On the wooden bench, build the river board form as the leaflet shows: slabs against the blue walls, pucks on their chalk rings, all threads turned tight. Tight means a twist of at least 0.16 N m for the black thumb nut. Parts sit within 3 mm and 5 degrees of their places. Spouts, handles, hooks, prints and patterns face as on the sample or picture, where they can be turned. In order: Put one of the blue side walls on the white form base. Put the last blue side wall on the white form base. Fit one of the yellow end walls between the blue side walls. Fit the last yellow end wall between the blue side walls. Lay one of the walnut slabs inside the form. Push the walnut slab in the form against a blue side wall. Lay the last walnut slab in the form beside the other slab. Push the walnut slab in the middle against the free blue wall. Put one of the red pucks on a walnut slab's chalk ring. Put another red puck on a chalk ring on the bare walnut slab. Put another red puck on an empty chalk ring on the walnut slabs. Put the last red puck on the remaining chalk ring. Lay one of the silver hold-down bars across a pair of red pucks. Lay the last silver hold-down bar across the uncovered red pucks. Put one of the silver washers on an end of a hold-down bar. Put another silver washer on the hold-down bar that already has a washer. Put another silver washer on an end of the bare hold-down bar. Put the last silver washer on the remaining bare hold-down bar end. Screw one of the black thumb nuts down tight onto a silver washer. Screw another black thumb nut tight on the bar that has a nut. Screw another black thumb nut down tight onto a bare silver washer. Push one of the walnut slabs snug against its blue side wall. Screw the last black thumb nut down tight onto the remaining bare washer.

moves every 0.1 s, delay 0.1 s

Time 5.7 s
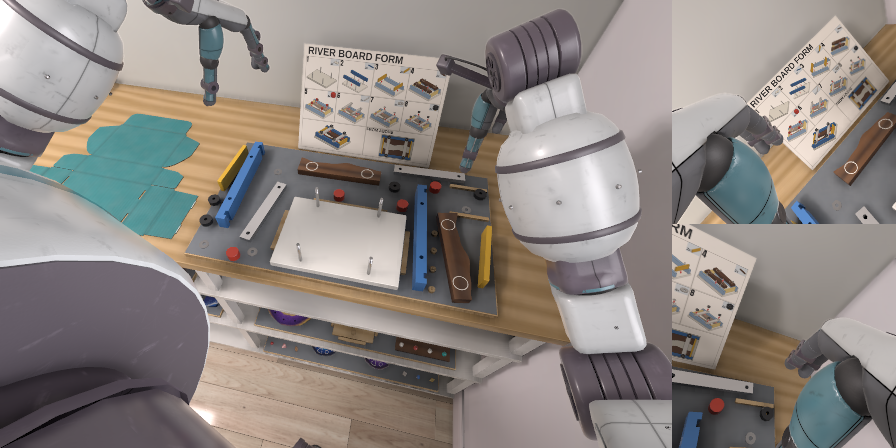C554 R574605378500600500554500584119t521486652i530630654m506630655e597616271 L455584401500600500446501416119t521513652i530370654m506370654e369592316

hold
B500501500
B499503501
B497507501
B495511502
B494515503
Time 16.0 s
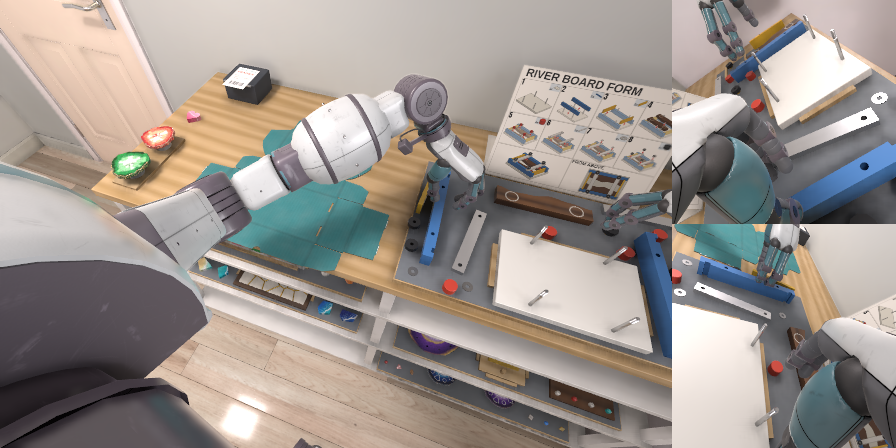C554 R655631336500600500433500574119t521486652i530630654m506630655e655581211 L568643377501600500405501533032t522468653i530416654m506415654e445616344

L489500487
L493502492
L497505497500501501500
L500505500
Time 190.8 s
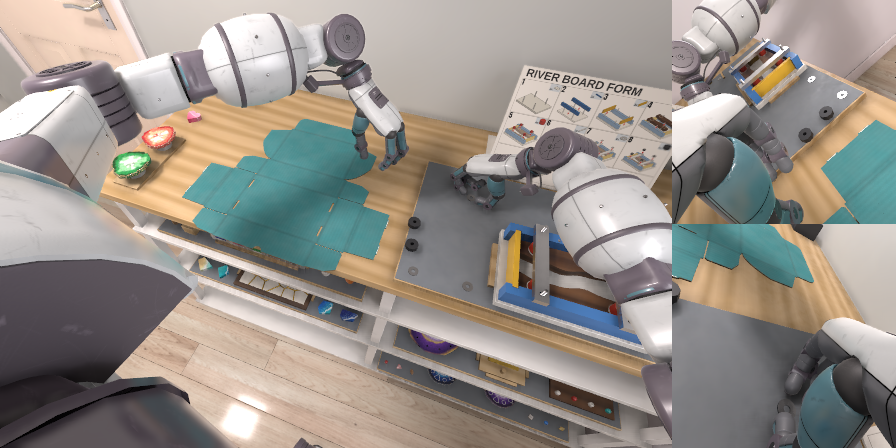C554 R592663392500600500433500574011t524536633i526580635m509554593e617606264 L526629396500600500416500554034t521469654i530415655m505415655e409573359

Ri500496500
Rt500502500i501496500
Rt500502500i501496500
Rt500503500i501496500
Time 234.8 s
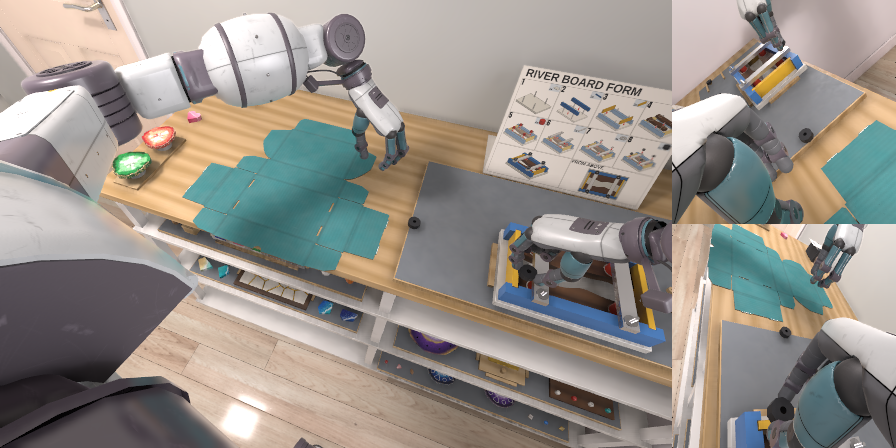C554 R596633322500600500435500576012t521535653i523578655m509556578e645603201 L526629396500600500416500554034t521469654i530415655m505415655e409573359

R521500487499497500500
R513503492
R506505496
R502506499
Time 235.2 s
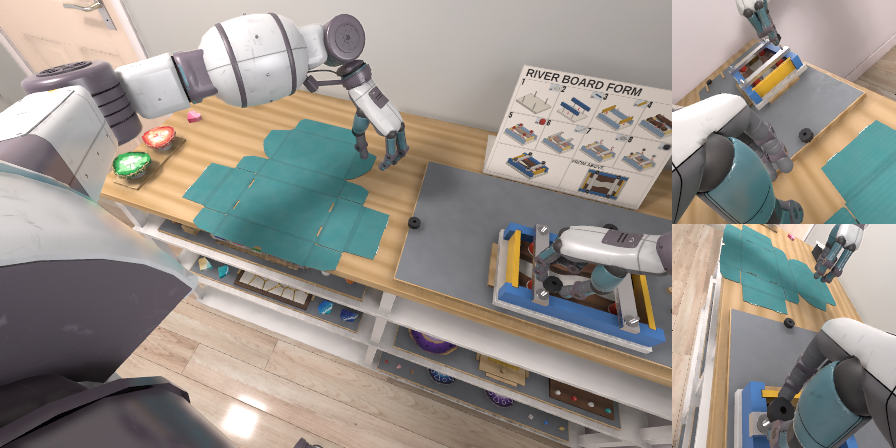C554 R604633317500600500432500574012t521535653i523578655m509556578e648599194 L526629396500600500416500554034t521469654i530415655m505415655e409573359

R500503500
R500501500
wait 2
R500501500
R500502501500500501500
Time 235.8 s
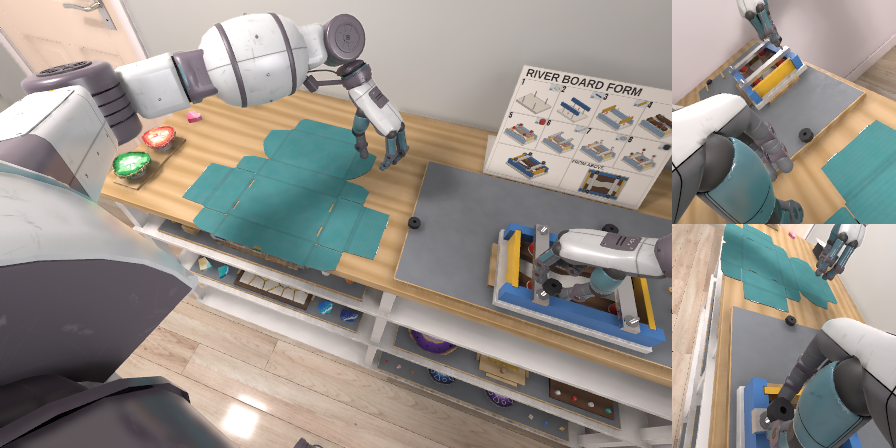C554 R604635317500600500433501574012t521535653i523578655m509556578e648599193 L526629396500600500416500554034t521469654i530415655m505415655e409572359

R499504501
R499505500
R499506500
R500506500t504515496
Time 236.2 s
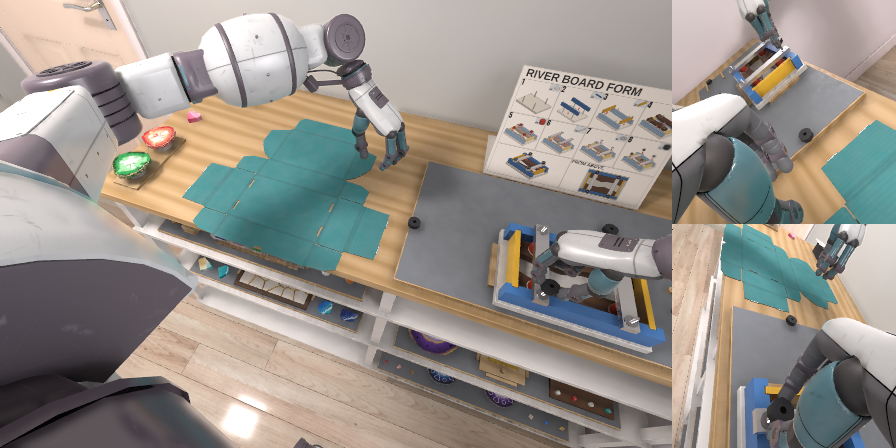C554 R603636317499600499433500574012t521535653i523578655m509556578e647600193 L526629396500600500416500554034t521469654i530415655m505415655e409573359

R500506500
R500506500
R500506500
R500505500
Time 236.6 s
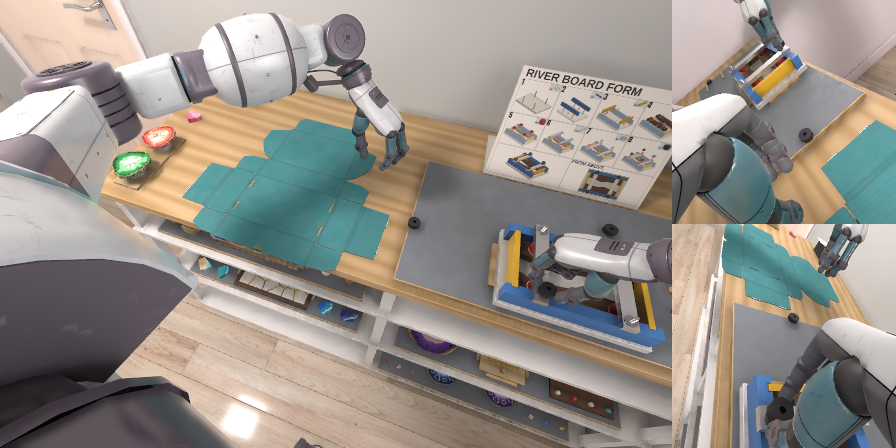C554 R603638317499600499433500574012t522535653i523578655m509556578e647601192 L526629396500600500416500554034t521469654i530415655m505415655e409573359

hold
hold
hold
hold
R500501500t501510498i501490498
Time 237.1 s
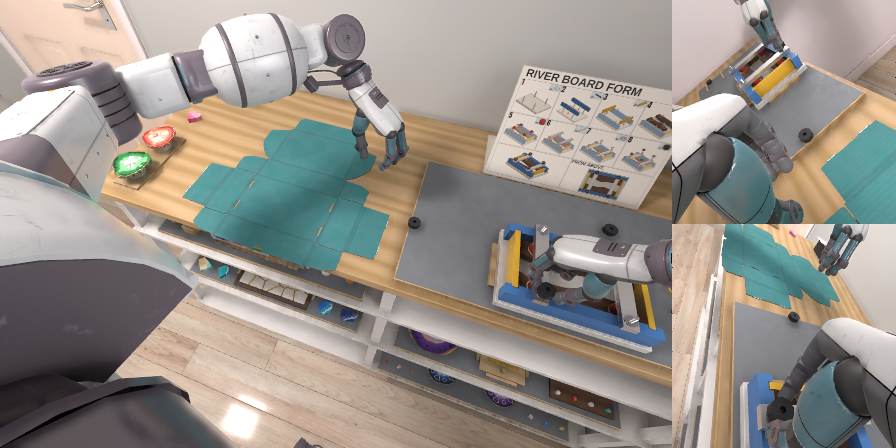C554 R604639317499600500433500574012t522535653i523578654m509556578e646601192 L526629396500600500416500554034t521469654i530415655m505415655e409573359

R500500500t500502500i500498500
Rt500499500i500501500
R500500500
R499497499t500499500
R497494498500500499500i500501500
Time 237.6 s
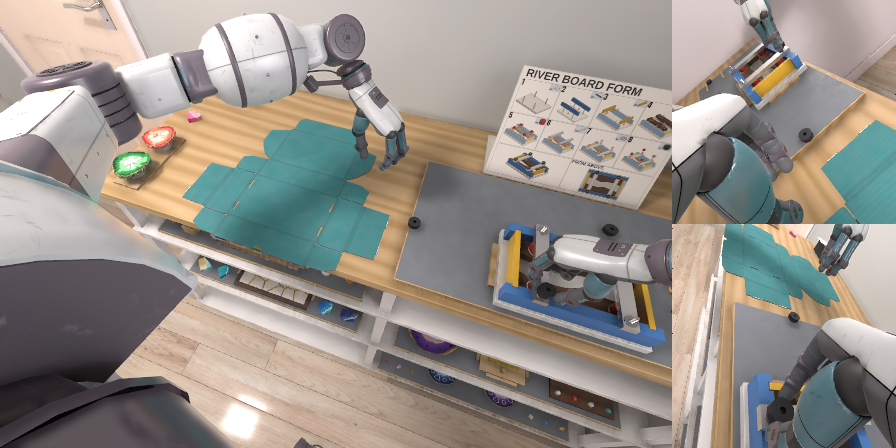C554 R604639317499600499433500574015t522533653i523580655m509556578e647601192 L526629396500600500416500554034t521469654i530415655m505415655e409573359

R489492497t501497500i500503500
R480494498t500495500i499507500m500499505
R477497503i499506500m500498509
R480499509t499497500m500499510
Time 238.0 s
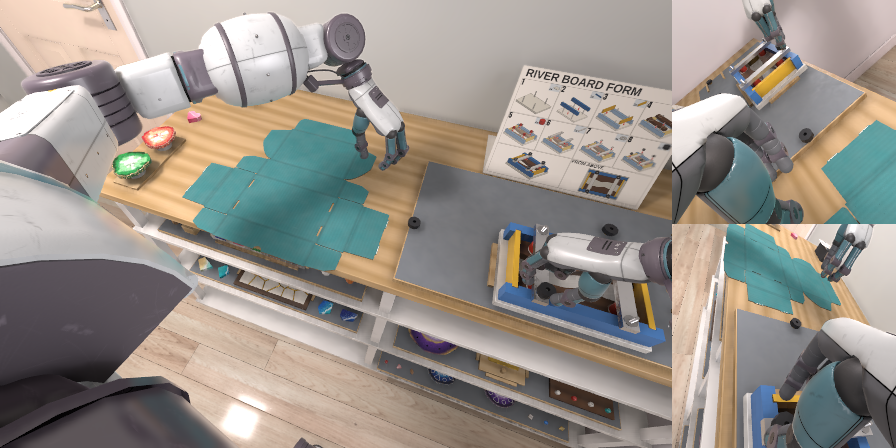C554 R598637316500600500433500574021t522529653i523585655m509555581e647601193 L526629396500600500416500554034t521469654i530415655m505415655e409572359

R487500515t499500500m499500508
R493501518t500501500m499500506
R500501519m500500503
R507501519t496503500m500500502
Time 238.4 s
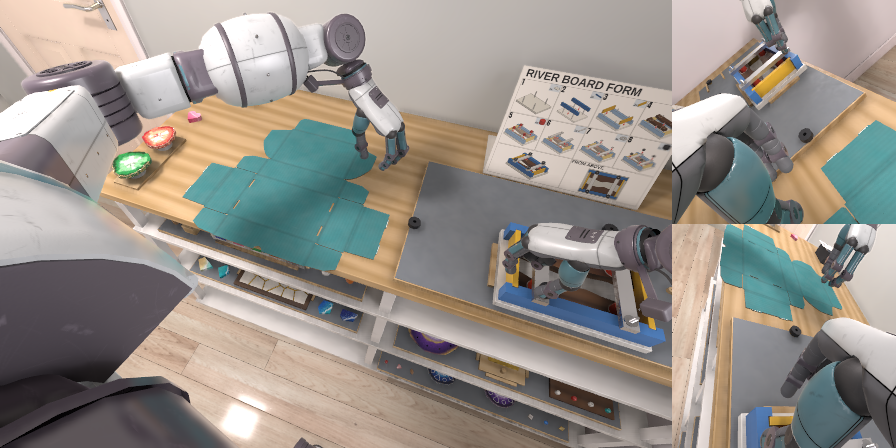C554 R593636322500600499433501574023t525527654i522588655m508554591e645604200 L526629396500600501416500554034t521469654i530415655m505415655e409573360

R514501515501499500500t495501500
R518501509t495500500
R519501500t496498500
R519501493
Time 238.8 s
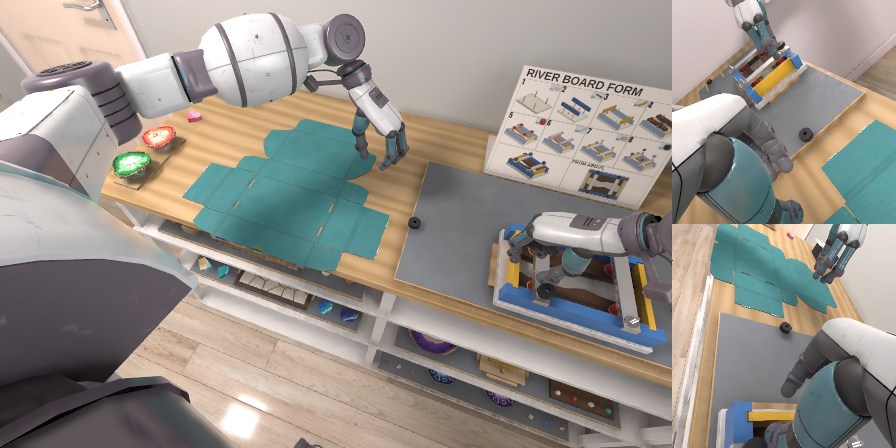C554 R598636327500600500432500573018t521533653i522588655m508554592e644604204 L526629396500600500416500554034t521469654i530415655m505415655e409572359

R515501487t499495500
R509501483t501496500
R500501482t502498500
R494500483t503499501
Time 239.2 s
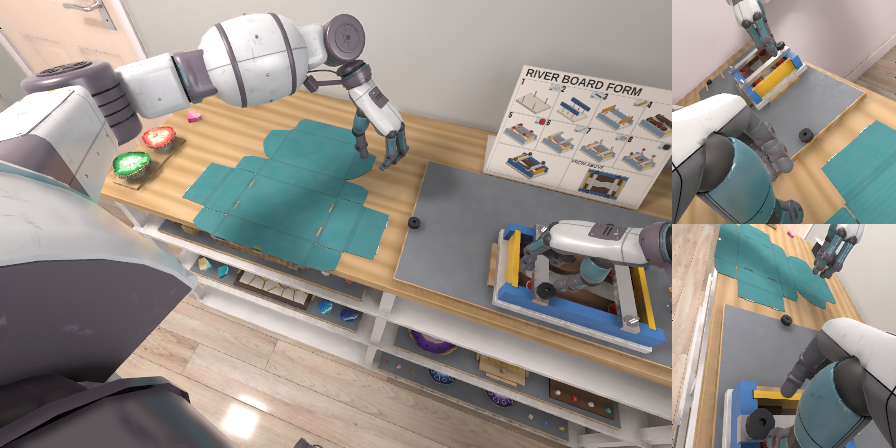C554 R603637322500600500432500573022t518529653i522588655m508554592e646602199 L526629396500600500416500554034t521469654i530415655m505415655e409573359

R487500486
R484500491t503500501
R482501499t504501500
R482501506t503502500
